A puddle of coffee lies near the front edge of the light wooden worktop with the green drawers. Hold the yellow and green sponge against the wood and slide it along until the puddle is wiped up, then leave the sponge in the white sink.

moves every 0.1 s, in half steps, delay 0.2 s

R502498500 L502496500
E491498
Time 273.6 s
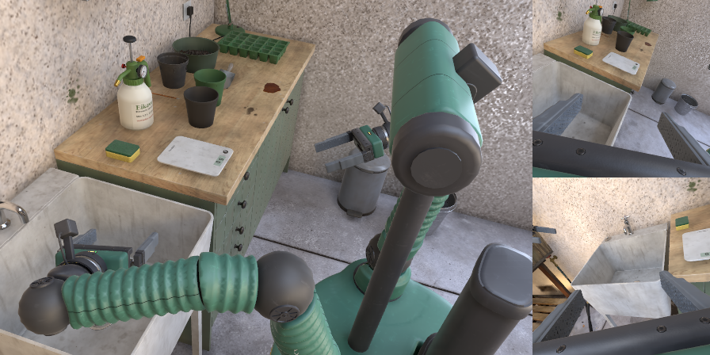C538 R551670493408536483488516598110e600622432 L446664404510542590599491494110e517626350

E467494
L502498499 E434488
E402482
E380478
E372477
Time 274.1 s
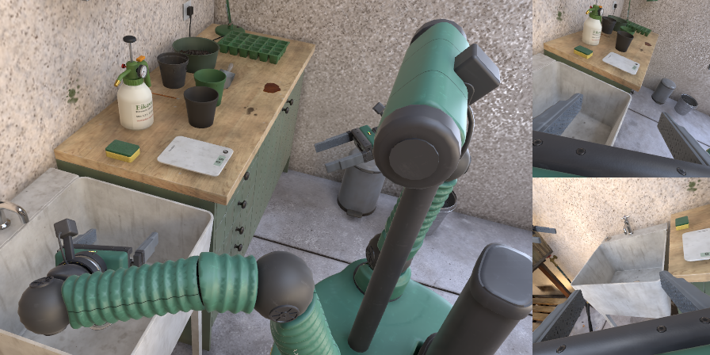C538 R551671493408536483488516598110e600622432 L446664404510542590599491494110e517626350

E379478
E401482
E435488
hold
hold
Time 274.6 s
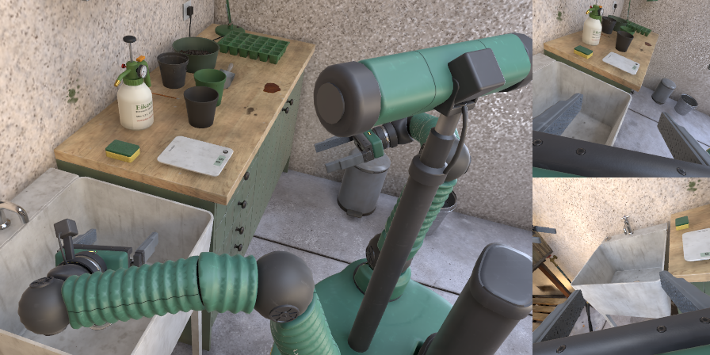C538 R551671493408536483488516598110e600622432 L446664404510542590599491494110e517626350

hold
hold
hold
hold
hold
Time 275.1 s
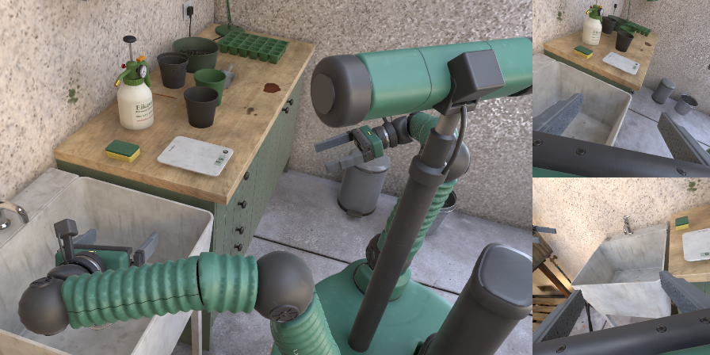C538 R551671493408536483488516598110e600622432 L446664404510542590599491494110e517626350

B502498505
B508493518
B516486534
B523480548
B528476558
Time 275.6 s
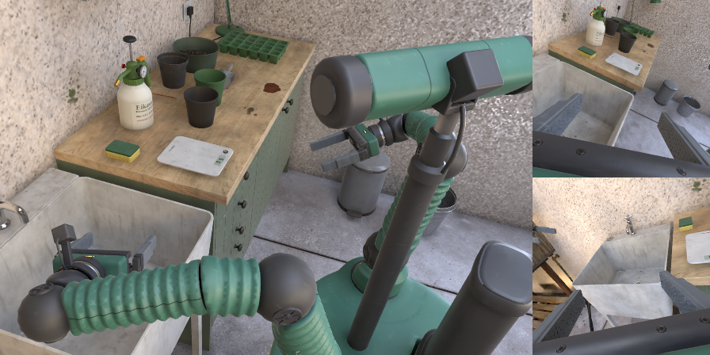C538 R547670494409536480485516598110e598622434 L445664400506542591600491498110e517626350

B531474565
B532474568
B532475567
B529477561
B524480552
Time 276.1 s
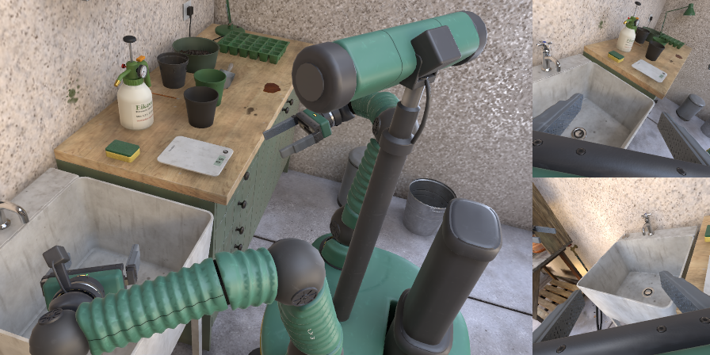C538 R516671505417536459462517591110e581622456 L439664390485543589597491521110e521626356

B518484540
B512490525
B505496510
hold
hold
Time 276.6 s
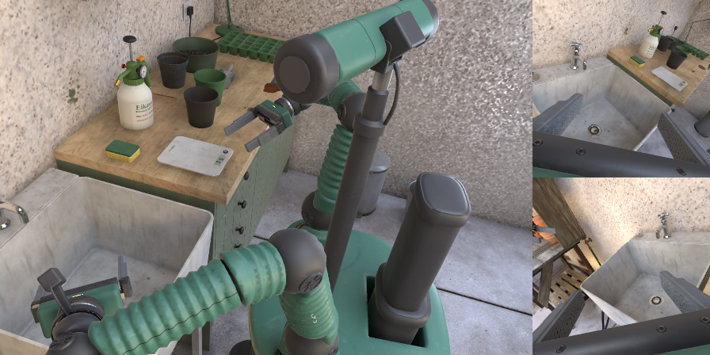C538 R494671506424536446448517584110e564622470 L435664381471543586593491536110e522626360

hold
hold
R498500504
R485504510502504496500
R468512521504510492500
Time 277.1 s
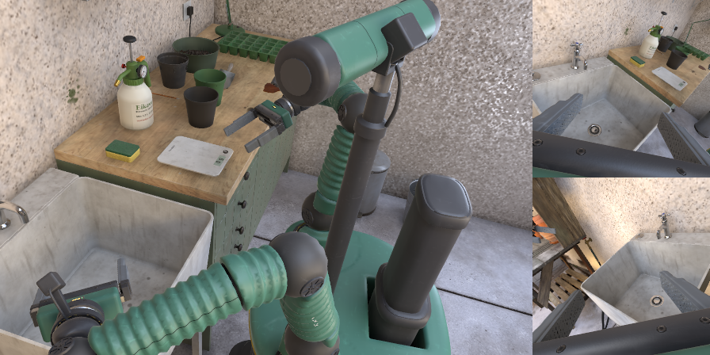C538 R494671505424537446449516584110e563622470 L435664380471542586593491536110e522626360

R444522536505516488500
R423528549506520485500 L502498499
R413532555507522484500
R411534559509524482500
R411532559510526481500
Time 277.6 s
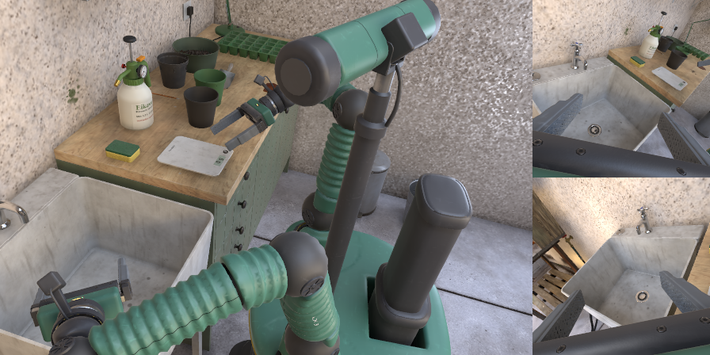C538 R480676514423546456460518590110e561622473 L436664380471542586593491536110e522626361

R411532559510526481500
R413532558509526482500
R411534559509526482500
R412532560510526481500
R414532559510526481500
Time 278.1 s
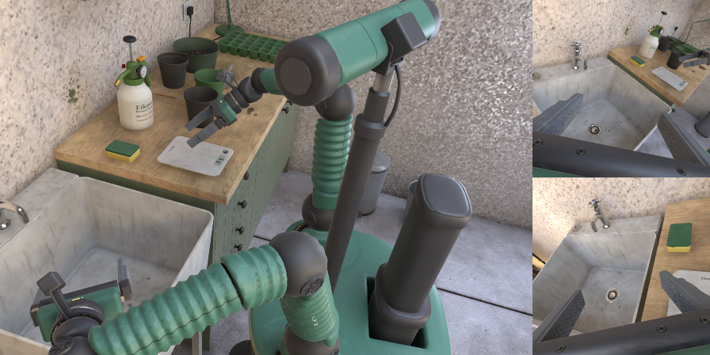C538 R456686529425562476483516597110e551622482 L436664380471543586593491536110e522626360

R413530558509526482500
R413530558509526482500
R413532558510526481500
R414532559510524481500
R417530557509524482500
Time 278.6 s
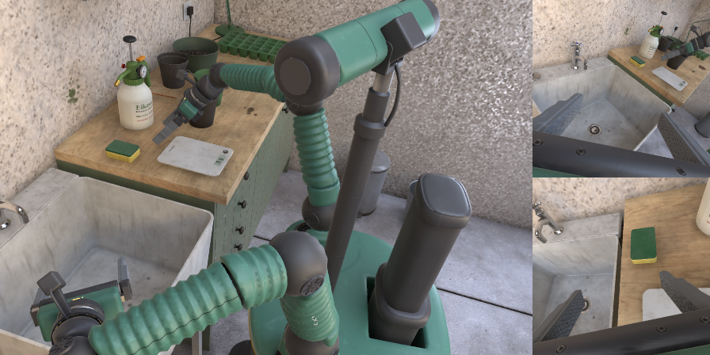C538 R433695544435576497507510599110e534627493 L436664380471543586593491536110e522626361

R423528551510522484500
R440520540508518488500
R459512529506514492500
R482504515
R497498505
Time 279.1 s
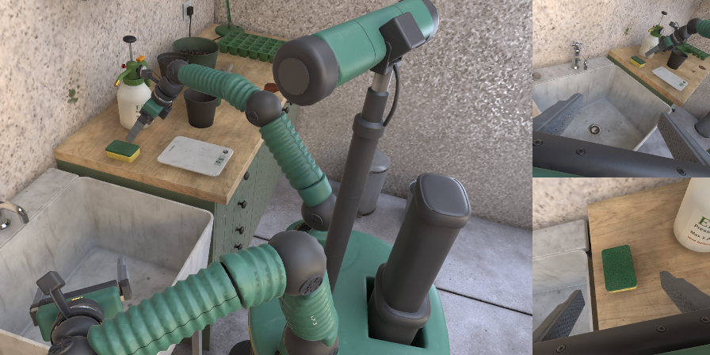C538 R413703557449585512526502597110e511641499 L435664380471543586593491536110e523626361

hold
R503496500
hold
hold
hold
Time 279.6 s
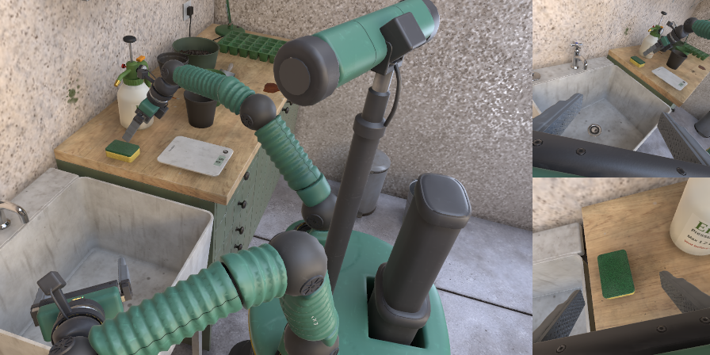C538 R412703558449585514528500596110e508644500 L436664380471543586593491536110e523625361

R503494497
hold
hold
hold
R494510500
